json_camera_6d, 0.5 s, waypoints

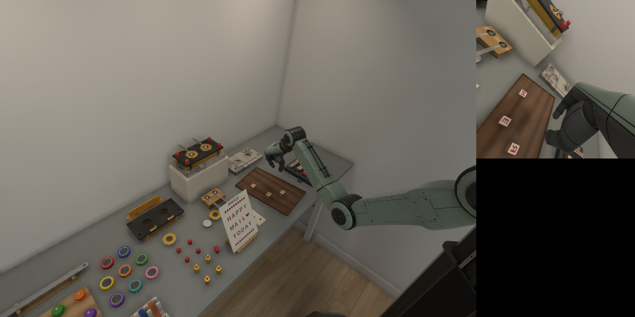R 186 41 1232, 24 72 65, -64 -39 66, 14, tips 20 32 148, 20 80 150, 8 52 88, -14 49 79. Base. Camera 931, 5 -79 -62
{"arm": {"position": [0.186, 0.041, 1.232], "rotation": [-0.730, 0.576, -0.368, -0.641, -0.389, 0.662], "gripper": 0.014, "thumb": [0.020, 0.032, 0.148], "index": [0.020, 0.080, 0.150], "middle": [0.008, 0.052, 0.088], "ring": [-0.014, 0.049, 0.079]}, "base": [0.000, 0.000, 0.000]}

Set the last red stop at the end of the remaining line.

{"arm": {"position": [0.009, 0.100, 1.142], "rotation": [-0.755, 0.596, -0.275, -0.576, -0.400, 0.713], "gripper": 0.014, "thumb": [0.020, 0.033, 0.148], "index": [0.020, 0.080, 0.150], "middle": [0.008, 0.052, 0.089], "ring": [-0.014, 0.049, 0.080]}, "base": [0.000, 0.000, 0.000]}
